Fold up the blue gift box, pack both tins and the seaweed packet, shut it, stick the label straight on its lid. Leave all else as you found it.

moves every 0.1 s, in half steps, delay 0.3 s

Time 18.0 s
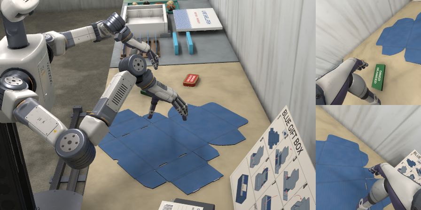C528 R503674562500600500600500503096t515488623i521606624m504606625r487607622l472604602e436666502 L478672664500600500400500497096t515512623i521394624m504394625r487393622l472396602e424653737

hold
R500496500 L500496500
R500484500e500484500 L500484500e500484500
R500468500e500466500 L500468500e500466500
R500452500e500452500 L500452500e500454500
R498442500e502448500 L498444500e502448498
R500442500e504448503 L500442500e502450498
R500448500e502450500 L500448500e502450498
R500460500e500458500 L500458500e500458500
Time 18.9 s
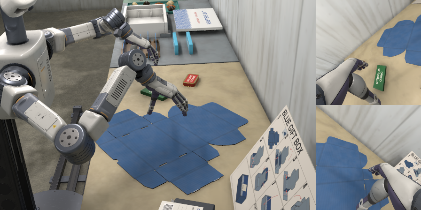C528 R503668562500600500600500502096t515488623i521606624m504606625r487607622l472604602e436660502 L478666664500600500400500497096t515512623i521394624m504394625r487393622l472396602e424648736

R500462500e500460500 L500462500e500460500
R500462500e500462500 L500462500e500462500
R500462500e500462500 L500462500e500462500
R500462500e500462500 L500462500e500462500
R500464500e498462500 L500464500e500462500
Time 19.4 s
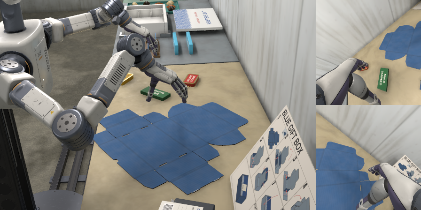C528 R503656562500600500600500502096t515488623i521606624m504606625r487607622l472604602e436649502 L478654664500600500400500497096t515512623i521394624m504394625r487393622l472396602e425636736

R500474500e496468499 L500474500e496466501
Re496482499
hold
hold
hold
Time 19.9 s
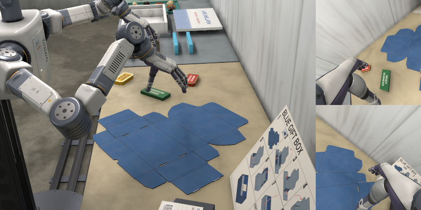C528 R503647562500600500600500503096t515488623i521606624m504606625r487607622l472604602e436639502 L478645664500600500400500497096t515512623i521394624m504394625r487393622l472396602e424626736

hold
hold
B500495500
B500484500
B500469500
B500456500
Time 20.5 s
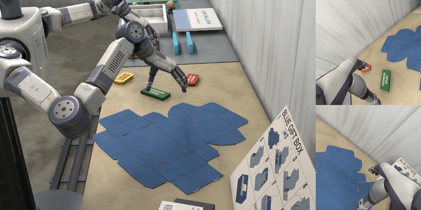C528 R503647562500600500600500502096t515488623i521606624m504606625r487607622l472604602e436639502 L477645664500600500400500497096t515512623i521394624m504394625r487393622l472396602e424626736

B500446500
B501439500
B501436501
B500437501
L500500500 B500443500
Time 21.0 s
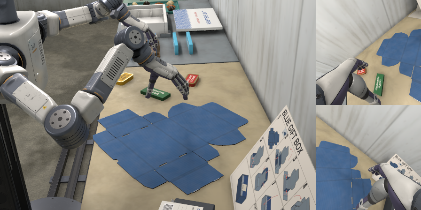C528 R503647542500600500600500502096t515488623i521606624m504606625r487607622l472604602e437639479 L478645644500600500400500498096t515512623i521394624m504394625r487393622l472396602e425626713

B500452500
B500464500
B500478500
hold
hold
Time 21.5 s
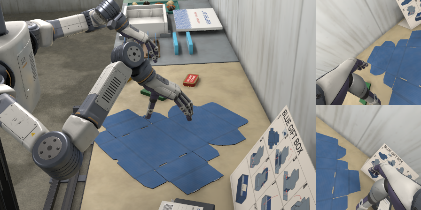C528 R504647514500600500600500503096t515488623i521606624m504606625r487607622l472604602e437639454 L479645616500600500400500497096t515512623i521394624m504394625r487393622l472396602e425626689

hold
hold
hold
hold
hold
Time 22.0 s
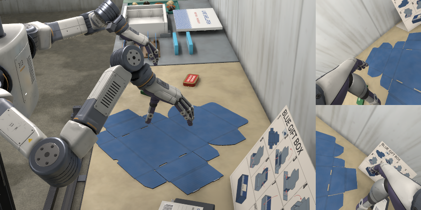C528 R504647510500600500600500503096t515488623i521606624m504606625r487607622l472604602e437639449 L479645612500600500400500497096t515512623i521394624m504394625r487393622l472396602e426626684

hold
hold
hold
hold
R500500502
